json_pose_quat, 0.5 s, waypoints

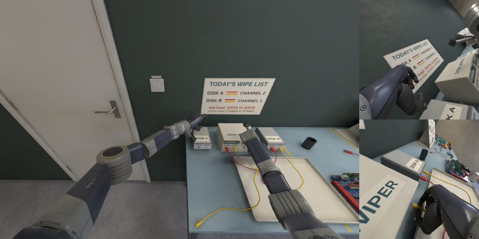R 641 -447 35, 26 -1 -97, -3 -100 0, 0, tips 18 35 106, 19 55 108, 7 45 63, -10 43 56, -22 42 51. L 744 -141 173, 46 -54 -71, -47 53 -71, 15, tips 17 -25 106, 17 -69 107, 6 -43 75, -10 -40 66, -21 -39 60. Base. Head 0 37. Camera 122 -2 685, 79 0 -61, 0 -100 0
{"right": {"position": [0.641, -0.447, 0.035], "rotation": [0.001, 0.991, -0.015, 0.131], "gripper": 0.000, "thumb": [0.018, 0.035, 0.106], "index": [0.019, 0.055, 0.108], "middle": [0.007, 0.045, 0.063], "ring": [-0.010, 0.043, 0.056], "little": [-0.022, 0.042, 0.051]}, "left": {"position": [0.744, -0.141, 0.173], "rotation": [0.133, -0.325, 0.864, -0.360], "gripper": 0.015, "thumb": [0.017, -0.025, 0.106], "index": [0.017, -0.069, 0.107], "middle": [0.006, -0.043, 0.075], "ring": [-0.010, -0.040, 0.066], "little": [-0.021, -0.039, 0.060]}, "base": [0.000, 0.000, 0.000], "head": [0.002, 0.651]}

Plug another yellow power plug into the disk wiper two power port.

{"right": {"position": [0.646, -0.446, 0.035], "rotation": [0.001, 0.992, -0.017, 0.128], "thumb": [0.019, 0.044, 0.102], "index": [0.021, 0.046, 0.102], "middle": [0.007, 0.044, 0.063], "little": [-0.021, 0.041, 0.051]}, "left": {"position": [0.744, -0.141, 0.174], "gripper": 0.016, "ring": [-0.010, -0.040, 0.067]}}
